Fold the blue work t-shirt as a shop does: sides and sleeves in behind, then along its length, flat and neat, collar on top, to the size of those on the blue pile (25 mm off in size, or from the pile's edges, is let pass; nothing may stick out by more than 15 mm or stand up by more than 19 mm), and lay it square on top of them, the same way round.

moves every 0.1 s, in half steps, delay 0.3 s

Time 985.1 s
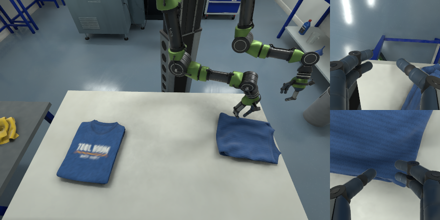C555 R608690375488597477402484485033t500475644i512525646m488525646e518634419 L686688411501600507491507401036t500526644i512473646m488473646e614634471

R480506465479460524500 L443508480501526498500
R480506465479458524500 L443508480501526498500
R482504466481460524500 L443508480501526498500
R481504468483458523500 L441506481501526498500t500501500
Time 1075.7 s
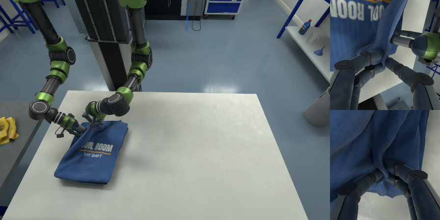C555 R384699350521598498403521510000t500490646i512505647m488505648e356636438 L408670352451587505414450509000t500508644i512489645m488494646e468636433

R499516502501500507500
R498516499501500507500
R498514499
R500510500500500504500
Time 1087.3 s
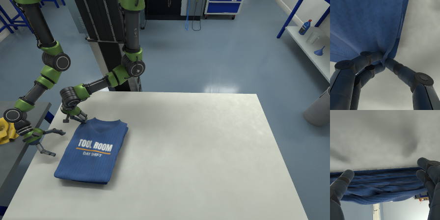C555 R348710340562579501503496600108t500437646i512561647m488562647e352636428 L374704373512599499401512510000t500508643i512489645m488494646e457636419

L511480494500502511500
L515474491499502513500
L516468487500504515500
L520464485501504518500
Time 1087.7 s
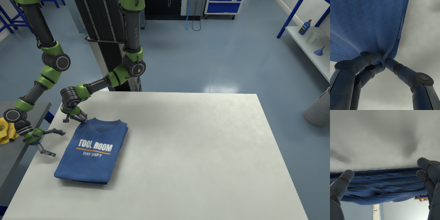C555 R348710340562579501503496600108t500437646i512561647m488562647e352636428 L375703373510600499401510510000t500508643i512489645m488494646e458636419

R501496503 L523462482500504520500
R501494503 L524458480499504522500
R501490503 L527460479498506521500
R502488501499500502500 L528460475497506518500
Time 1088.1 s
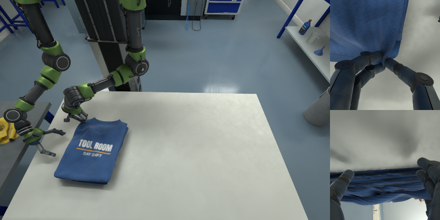C555 R348710340562579501503496600108t500437646i512561647m488562647e352636428 L377698371502600499401502512000t500508643i512489645m488494646e462636421

R502482501500500504500 L531462474495506515500
R502478501 L532464472494506515500
R502474501500500504500 L532464472494506515500
R502470501500500504500 L532464472494508515500
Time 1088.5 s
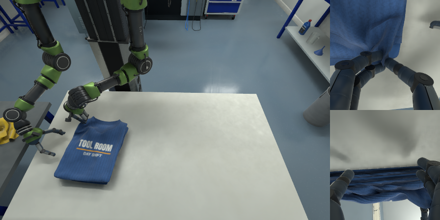C555 R348709340561579501503497600108t500437646i512561647m488562647e352636429 L381692367491600498402491515000t500508643i512489645m488494646e466636424

R503468503499500506500 L532464472494506513500
R503466503499500506500 L530464471494506513500
R501466503501500507500 L530464471493506512500
R502466501501500507500 L529464473491506511500
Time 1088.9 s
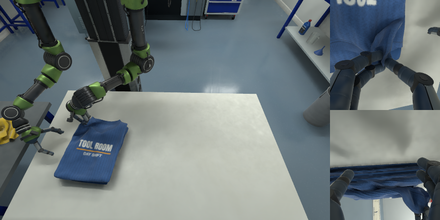C555 R348705340559580501503496600108t500437646i512561647m488562647e353636430 L385686363483598495403484519000t500508643i512489645m488494646e468636427

R503466499501500507500 L531464474491506511500
R506468501501500507500 L531464474491506511500
R510468502501500507500 L531462474491506511500
R513468501501500509500 L531462474491506511500
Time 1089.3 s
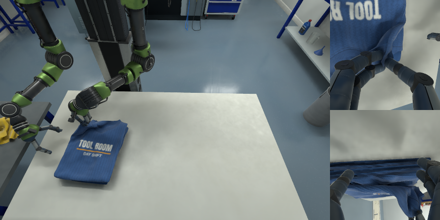C555 R348700340556583502503496600108t500437646i512561647m488562647e354636432 L390681358476597492405478523000t500508643i512489645m488494646e469636429

R515468500501500509500 L529462473492506509500
R518468499501500509500 L529464473492506509500
R518472499501500507500 L529464473490506509500
R517476501499500506500 L529464473490504509500
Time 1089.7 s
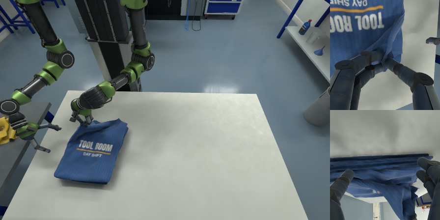C555 R349695340553585502503496600108t500437646i512561647m488562647e355636434 L394675354470595489407474527000t500508643i512489645m488494646e469636430

R515480500500500504500 L530464471491504507500
R513484501500500504500 L531464474491504507500
R509488499 L532464472491504507500
R506492501 L532464472491504507500
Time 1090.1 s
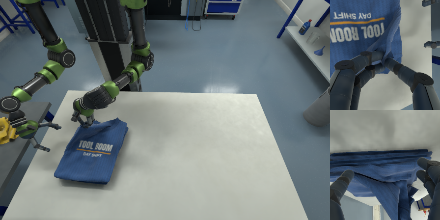C555 R351691339549587502503495600108t500437646i512561647m488562647e356636436 L398670349465592485409471531000t500508643i512489645m488494646e469636430

R504494502499500502500 L529466473491504507500
L528470475491504507500
L526474476491504505500
L524476480492502503500
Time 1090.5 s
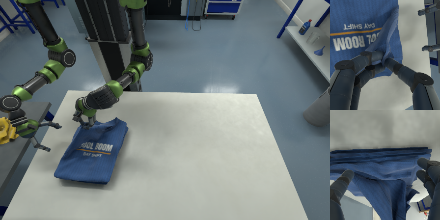C555 R353689339548588502504495600108t500437646i512561647m488562647e356636436 L403664344461590481411469534000t500508643i512489645m488494646e468636429

L519480482494502504500
L516484487
L511490490497502503500
L509492495
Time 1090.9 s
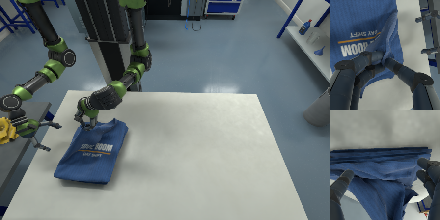C555 R353689339547588502504496600108t500437646i512561647m488562647e357636437 L407660340458588478413468537000t500508643i512489645m488494646e467636428

hold
hold
hold
hold
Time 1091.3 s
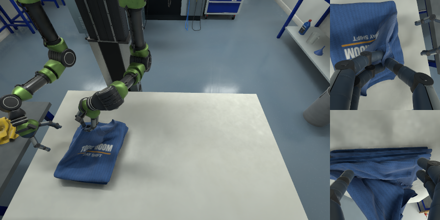C555 R353689339547588502504496600108t500437646i512561647m488562647e357636437 L409659339457587477414467538000t500508643i512489645m488494646e467636427

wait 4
R508500501497494501500t500502500i500497500m500497500
R514500502496488505500t500511500i500489500m500489500
R530502502491478507500i500489500m500489500
R542502503484470511500t500511500i500489500m500489500
R554502501482462512500t500511500i500489500m500489500
R558504503479458513500t500511500i500488500m500488500
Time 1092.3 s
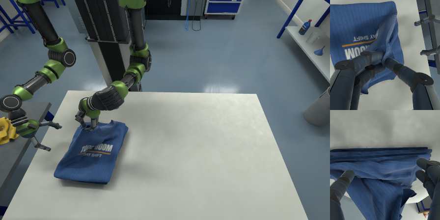C555 R353689339547588502501496600102t500440646i512558647m488559647e357636437 L409658339457587477414467538000t500508643i512489645m488494646e466636427

R560504502479456513500t500511500i500488500m500488500
R559504504478456515500t500500499i500499500m500499500
R560504502478456515500t500506499i500495499m500495499
R560504502478456515500t500503500i500497500m500497500
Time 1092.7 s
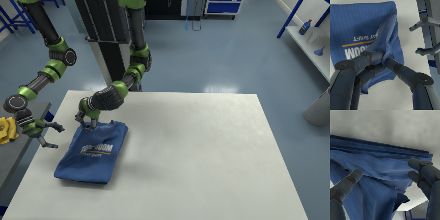C555 R360690339541591503484504599073t500454646i512544647m488544647e357636438 L409658339457587477414467538000t500508643i512489645m488494646e467636427

R558504501478456515500t500505500m500495500
R556504502481458514500t500505500i500496500
R547502503484466511500t500512498i500491499m500491499
R536502502488474508500t500503500i500497500m500497500
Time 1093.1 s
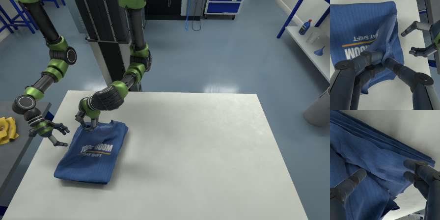C555 R369691339533595501460513591061t500460645i512538646m488538646e357636440 L409658339457587477414467538000t500508643i512489645m488494646e466636427

R521500502492484503500t500498500i500502500m500501500
hold
hold
hold
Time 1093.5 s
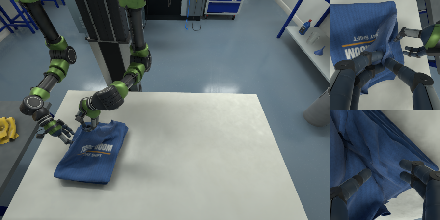C555 R377691339526597498442517580045t500469645i512531646m488532646e356636440 L409658339457587477414467538000t500508643i512489645m488494646e466636427

hold
hold
R501500498497494501500t500505500i500495500m500495500
R501502494497486501500
R501506487495476502500m500495500
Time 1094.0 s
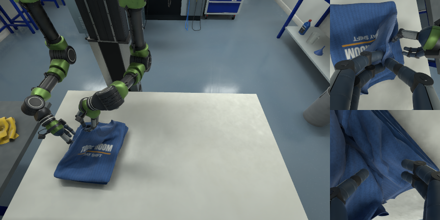C555 R378692339526597497439518577055t500464645i512535646m488535646e356636440 L409658339457587477414467538000t500508643i512489645m488494646e466636427

R502506481492468503500t500504500i500495500m500496500
R501508478490462502500t500505499m500496499
R501508478488458502500t500502500m500498500
R501508478488458502500t500506499i500496499m500495499
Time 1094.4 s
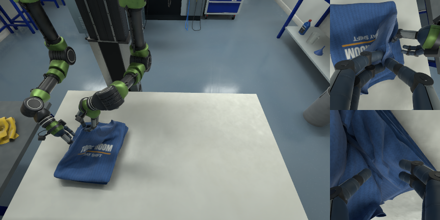C555 R378692338525597498433519572046t500468645i512531646m488531647e356636439 L409658339457587477414467538000t500508643i512489645m488494646e466636427

R501508478488458502500t500499500i500500501m500501500
R502508481490464502500t500499501i500500501m500501501
R501506483493472501500i500501501m500502501
R501504492495482502500
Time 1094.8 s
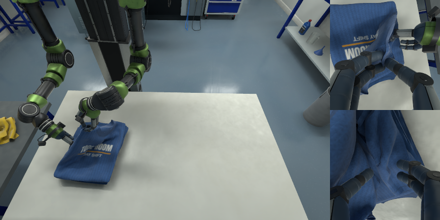C555 R378694334525597498419522554037t500473645i512527646m488527646e356636432 L409658338457587477414467538000t500508643i512489645m488494646e466636427

R500500496497490501500
hold
hold
hold
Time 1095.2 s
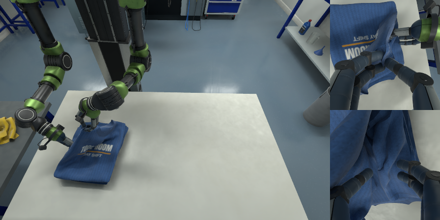C555 R378695332524597497412523541040t500471646i512528647m488528647e356636426 L409658338457587477414467538000t500508643i512489645m488494646e467636427

R501498498498500499500
R501500494496498498500
R497500486493496495500
R497500477490494493500
R494500469486492492500
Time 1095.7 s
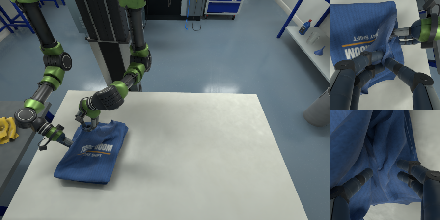C555 R378695331524597497411523540040t500471646i512528647m488528647e355636426 L409658339457587477414467538000t500508643i512489645m488494646e467636427

R494500465482490490500
R494502469481490489500
R494504473479488489500
R497506481481490488500
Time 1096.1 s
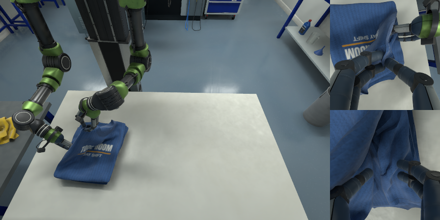C555 R378695328528596493411528535040t500471646i512528647m488528647e355635423 L409658339457587477414467538000t500508643i512489645m488494646e467636427

R497510488485490489500
R498518495491492492500
R498526499493494495500
R500530500497496497500
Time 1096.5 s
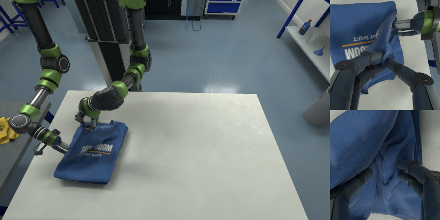C555 R377696323534593485411537527040t500471646i512528647m488528647e354635420 L409658338457587477414467538000t500508643i512489645m488494646e467636427

R500530500497496497500
R499526502
R499520502
hold
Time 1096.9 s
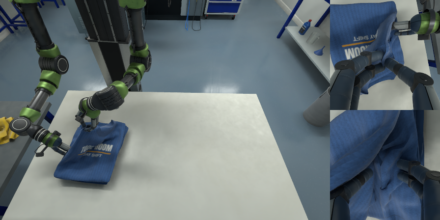C555 R377700322538591483411541522040t500471646i512528647m488528647e354635419 L409658339457587477414467538000t500508643i512489645m488494646e467636427

R497506503m500501500
R494504504i500501500
R492502503
R489502504i500502500m500504501
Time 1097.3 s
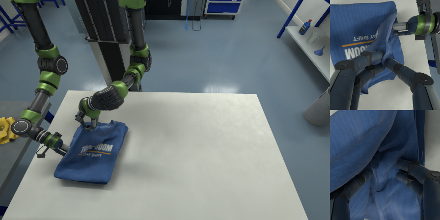C555 R377702322539591483412542521039t500471646i512527647m488526646e353634417 L409658339457587477414467538000t500508643i512489645m488494646e467636427

R488502503i500503500
R485500504m500506502
R483500504i500504500
R483500504m500507502
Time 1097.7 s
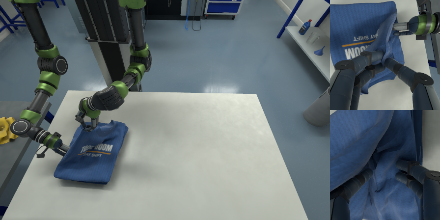C555 R376703322539591483412542521038t500471646i512526646m488525646e353634417 L409658338457587477414467538000t500508643i512489645m488494646e467636427

R486502503
R488502503i500503501m500508502
Rm500508501
Ri500503501m500509501
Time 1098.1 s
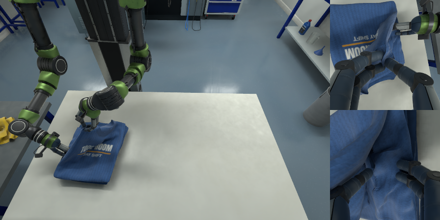C555 R373703323539591483412542521039t500471646i512528646m488525646e352634417 L409658339457587477414467538000t500508643i512489645m488494646e467636427

hold
Rm500509502
Rm500510502
hold
Ri500503501
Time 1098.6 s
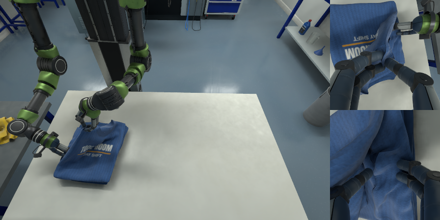C555 R372702323539591483412542521039t500471646i512528646m488526646e352634417 L409658339457587477414467538000t500508643i512489645m488494646e467636427

Rm500510502
R497502503i500503501
R494502504m500511502
R490502502
R488502503
Rm500511502
R490502502
R494500504
R497494503m500511502
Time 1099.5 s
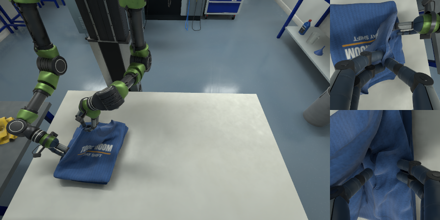C555 R372702323539591483412542521040t500471646i512528647m488527647e352634417 L409658339457587477414467538000t500508643i512489645m488494646e467636427

R498486504501500503500m500511501
R500476504
R501468507502498505500i500499500
R505466509501498507500i500498499m500502500
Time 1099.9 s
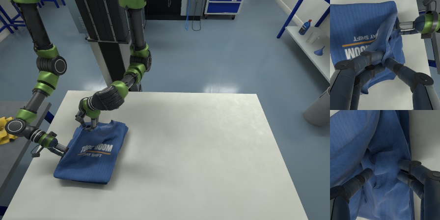C555 R371702323539591483412542521041t500471646i512529647m488528647e352634417 L409658339457587477414467538000t500508643i512489645m488494646e467636427

R511468516503496512500m500493499
R515476522504496515500m500491499
R520480530504494517500
R523484538504494517500
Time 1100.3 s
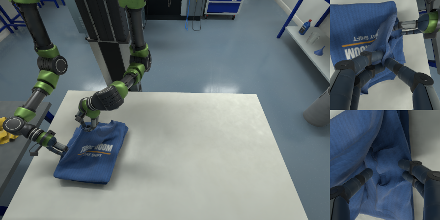C555 R370698323537592484411540521046t500471646i512530647m488537648e352635418 L409658338457587477414467538000t500508643i512489645m488494646e466636427

R527486549504492517500
R530488552504492517500m500499500
R531490555504492517500
R531492555504494517500
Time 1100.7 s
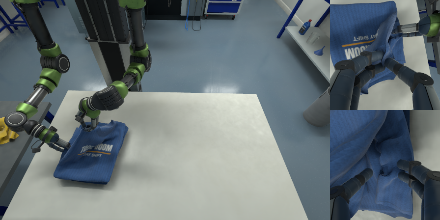C555 R373695327529595487407531520041t500471646i512528646m488529647e354635422 L409658339457587477414467538000t500508643i512489645m488494646e467636427

R532496553504494517500
R531498550504494517500
R530500546504494515500
R531502544504496515500
